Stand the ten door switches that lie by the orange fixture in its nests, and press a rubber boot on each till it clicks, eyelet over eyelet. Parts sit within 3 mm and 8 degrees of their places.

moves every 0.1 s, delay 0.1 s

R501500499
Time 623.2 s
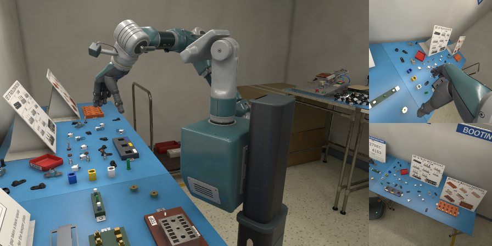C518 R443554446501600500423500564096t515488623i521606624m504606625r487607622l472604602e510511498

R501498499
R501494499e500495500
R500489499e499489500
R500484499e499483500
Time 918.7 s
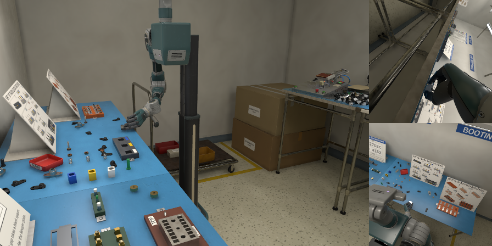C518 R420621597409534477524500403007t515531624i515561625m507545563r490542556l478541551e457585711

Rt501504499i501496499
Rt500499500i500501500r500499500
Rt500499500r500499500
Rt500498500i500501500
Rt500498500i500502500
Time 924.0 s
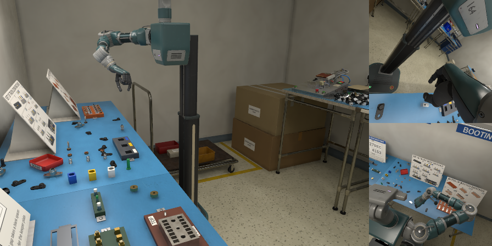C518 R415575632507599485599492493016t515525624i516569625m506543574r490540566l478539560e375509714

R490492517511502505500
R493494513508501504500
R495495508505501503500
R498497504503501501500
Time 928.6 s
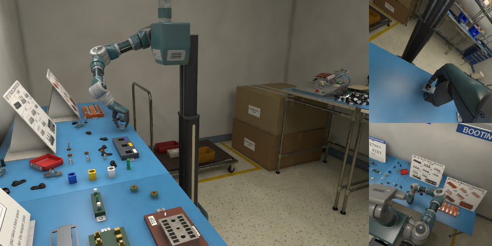C518 R417618596500600499596500526013t515527624i515566626m506543574r490540566l478539560e379532657

Rt500504500i501494500
Rt500505500i501494500
Rt500505500
Rt501505498i501494498
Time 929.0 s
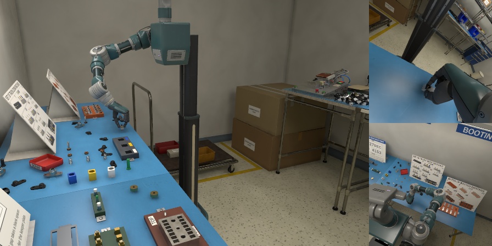C518 R417618596500600499596501526005t515532625i516561626m506543574r490540566l478539560e379532657

Rt501509497i501489496m500500497r500500497l501500497
Rt501514495i502485494
R502498499m500500497r500500497
R502488499501500499500t502515495m500500497r500500497l501500497
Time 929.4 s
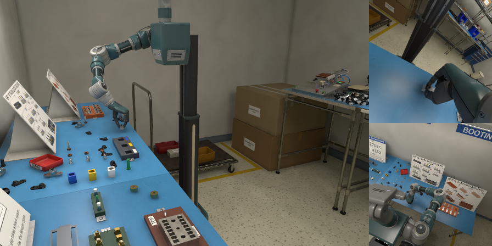C518 R417618596500600499596501526003t515533624i516559625m506544572r490540564l479539557e379532657

R500478502501501499500m500500497
R491478513500505500500m500500497r500500497
R480482526500511500500m500500497r500501497l500500498
R470486539500516500500
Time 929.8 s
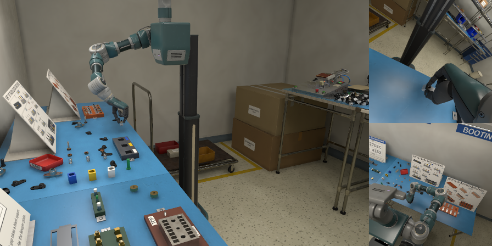C518 R416611598500600500597500524003t515533624i516559625m506544569r490540560l479539555e376528660

R464488547500518500500m500500497r500501497l500501498e487482562
R463490550500519500500
R463490548500520500500m500500497r500501498l500501499
R464492548501520500500
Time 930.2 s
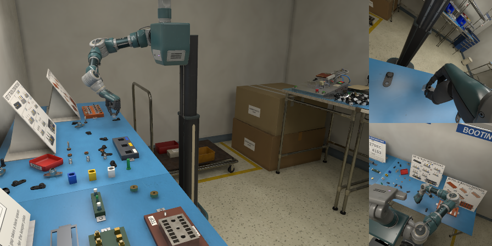C518 R401606616500600500600500499003t515533624i516559625m507544565r490541557l479540552e371521685

R464494548501520500500
R463495549500520500500m500501499r499501499l500501499
R462496549500520500500
R462497549501520500500
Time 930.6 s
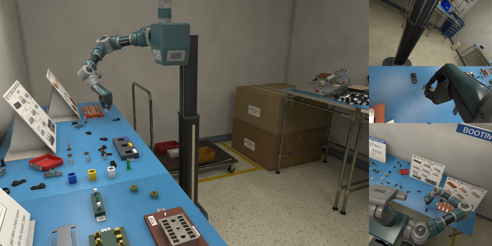C518 R385603637500600500595499470003t515533624i516559625m507544563r490542556l478541552e375517711

R463499548501519500500
R463500548500519500500
R463501549500520501500e518495529
R463502549501520501500
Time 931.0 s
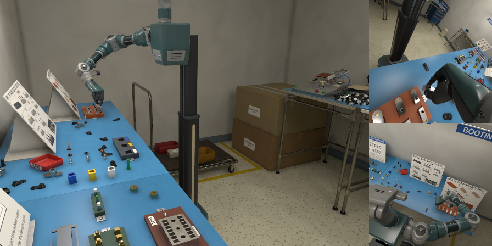C518 R369603658501600500583499444004t515533624i516559625m507545563r490542556l478541551e383515729

R463503549501520500500
R463505549500520500500
R463506548500519501500
R467507543501517501500
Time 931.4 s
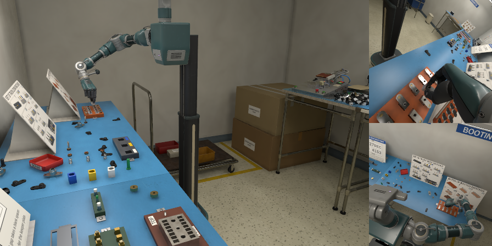C518 R352604679501600500563499422004t515533624i516559625m507545563r490542556l478541551e389514738

R472507536501515501500
R479507527500512500500
R486507519500508500500
R493507509
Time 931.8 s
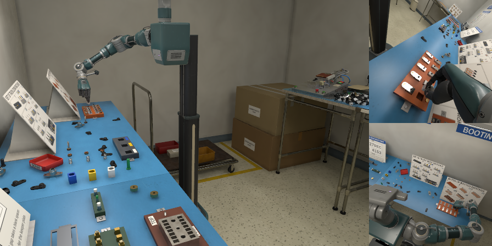C518 R340608695501600500544499410004t515533624i516559625m507545563r490542556l478541551e391517739

R499508502501501501500
R502506499
hold
R502500500
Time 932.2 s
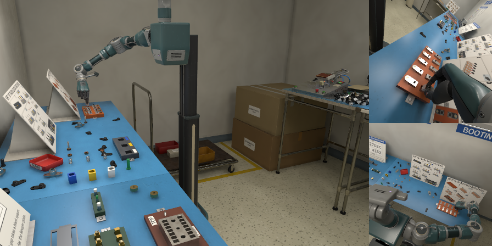C518 R337611697500600500541500409004t515533624i516559625m507545563r490542556l478541551e390519737

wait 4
R502499499
hold
hold
hold
R501501499499501500500
R501503499499502501500
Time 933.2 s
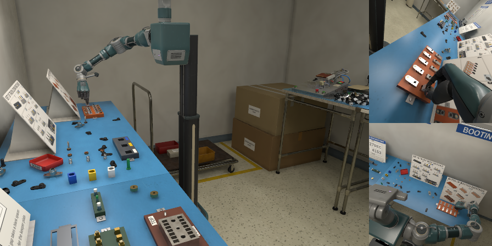C518 R337611697500600500541500409004t515533624i516559625m507545563r490542556l478541551e390519737

R501504499499502501500
R502504499
R502504499
R503502500
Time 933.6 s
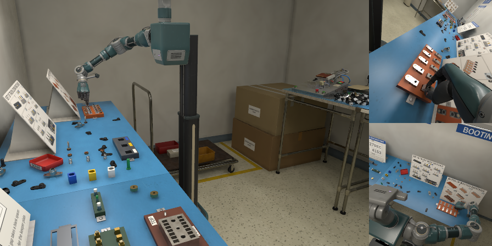C518 R337613697499600499539499408004t515533624i516559625m507545563r490542556l478541551e390520737

R503502500
R503503499
R502504499
R501502499
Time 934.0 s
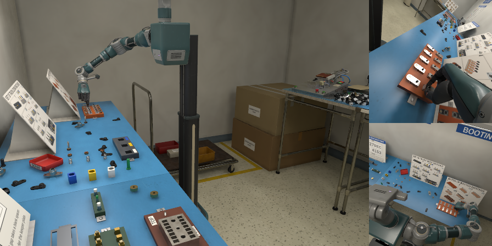C518 R338615697499600499539499408004t515533624i516559625m507545563r490542556l478541551e390520737

R501501499
hold
hold
Rt502513496i502487496r500501500
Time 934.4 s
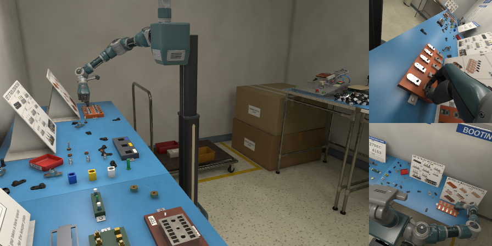C518 R338616697499600499539499408004t515533624i516559625m507545563r490542556l478541551e390521736

Rt501506498i501494498
Rt500499500i500501500r500499500
Rt500499500r500499500
Rt500499500i500501500
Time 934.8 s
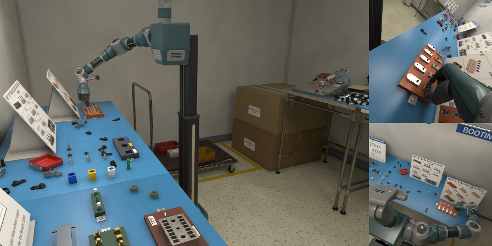C518 R338616697499600499539499408006t515532624i516560626m507545563r490542556l478541551e390521736

Rt500498500i500502500
Rt500496500i499504500
Rt500493500i499507500m500499505r500500503l500500503
Rt500495500m500499504r500499503l500499503
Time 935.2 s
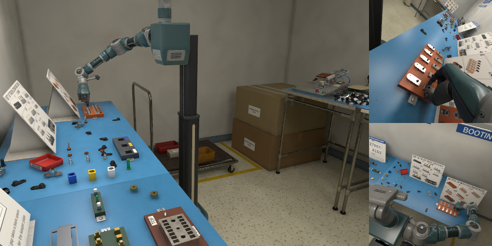C518 R338616697499600499539499408011t515529624i515564626m507545563r490542556l478541551e390521736

Rm500499507r500498507l501498506
Rm500500504r500500504l501499503
Rm499501504r500500503l500500503
Rm499500502r500500502l500500502
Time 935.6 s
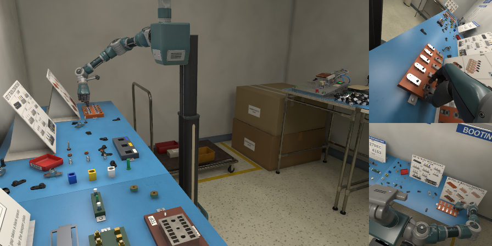C518 R338616697499600499539499408016t515525624i515569626m507544570r490541562l478540556e390521736

R502491499m500500502r500500502
R502480499501500500500m500500502r500500502
R502480499m500500502r500500502l501500501
Rm500500502
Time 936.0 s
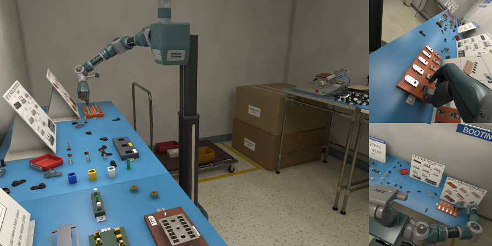C518 R338611697499600500539500408017t515525624i515569626m506544572r490541565l478540558e390519738

hold
Rl500499501
hold
hold
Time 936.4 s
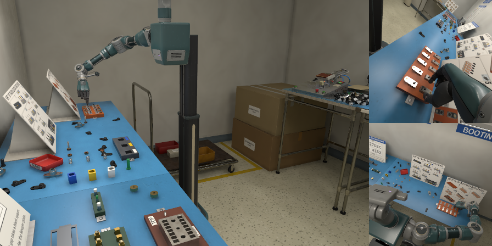C518 R338610697500600500539500408017t515525624i515569626m506543574r490541566l479539560e391518739

R503483493500500501500i500498500e501489503
R504466487500500502500t501505500i501494499l500500499e505481509
R505452480499500502500t500502500i500498500l500501500e508481512
R506447477499499502500t500504499i500496499
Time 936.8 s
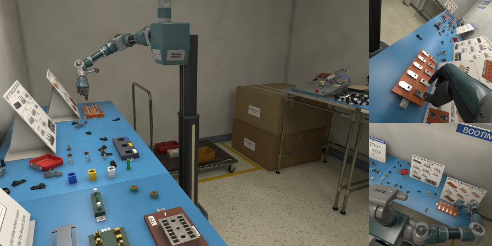C518 R338601694498600500539500408012t515527624i515565625m506543574r490541566l478539559e392514741

R506444475499499502500t500499500i500501500l501500500
R506444475499499503500t500499500
R506444475
R506445474499499502500
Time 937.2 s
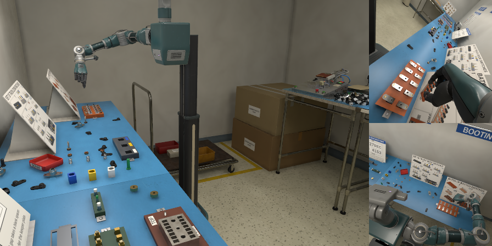C518 R340578683494600498540501408012t515527624i516566625m506544574r490541566l479539560e396507746

R506446474499499502500
R507445473498499503500
R507445473498500503500
R507447473499500502500e495485494
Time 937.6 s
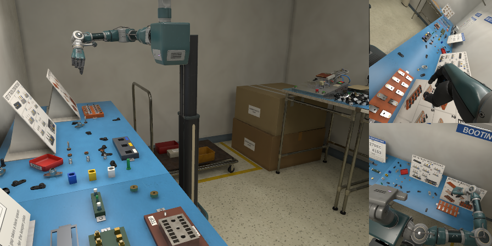C518 R342555672490599496541500409013t515527624i516566625m506544574r490541566l479539559e397503746

R506453475499499502500
R505462479499499502500
R504478488
hold
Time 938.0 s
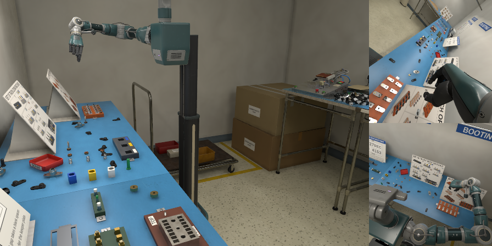C518 R343537663487599495541500409013t515527624i516566625m506544574r490541566l479539559e394497743

R502499499
hold
hold
hold
R501500499
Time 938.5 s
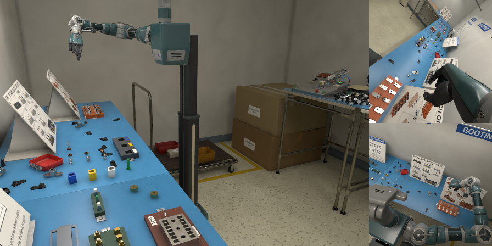C518 R343536662487599494541500409013t515527624i516566625m506544574r490541566l479539559e394497743

hold
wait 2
B501499502
B503494506
B507487514
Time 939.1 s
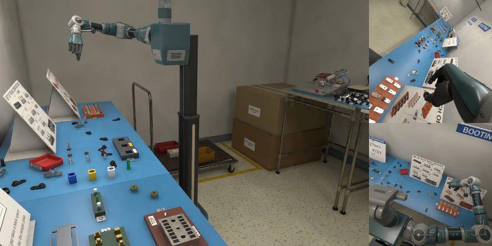C518 R343536662487599494542500409013t515527624i516566625m506544574r490541566l479539559e393497742

B511480522
B515474529
B518469534
B521465539
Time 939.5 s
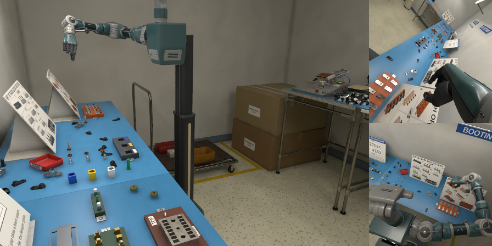C518 R334536659488599493548500412013t515527624i516566625m506544574r490541566l479539559e382497742

B523461544
B525458548
B526455551
B527454552
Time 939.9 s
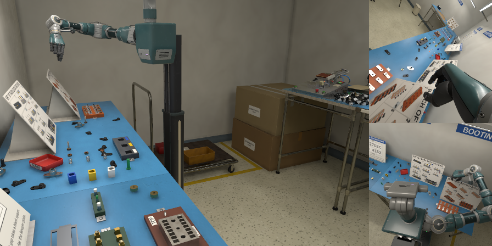C518 R319536649489599492559500419013t515527624i516566625m506544574r490541566l479539559e356497739

B528454552
B528455551
B526457550
B524459547
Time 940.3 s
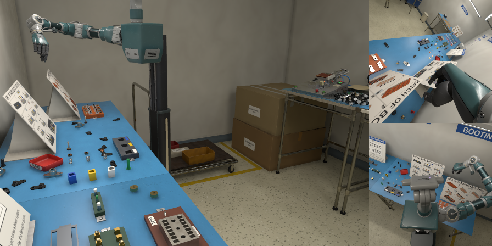C518 R302536637490599490570500429013t515527624i516566625m506544574r490541566l479539559e325497730

B522463543
B520467537
B517472532
B513477526
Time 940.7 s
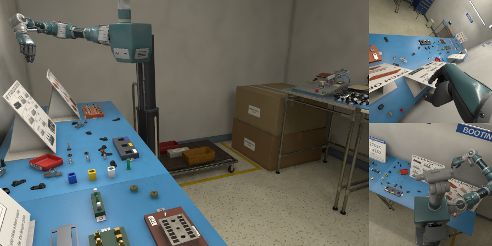C518 R291536624491599489578500438013t515527624i516566625m506544574r490541566l479539559e301497720

B509483519
B505489511
hold
hold
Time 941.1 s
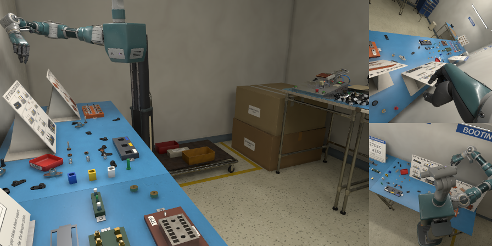C518 R286536619492599489581500442013t515527624i516566625m506544574r490541566l479539559e290497714

hold
hold
hold
hold
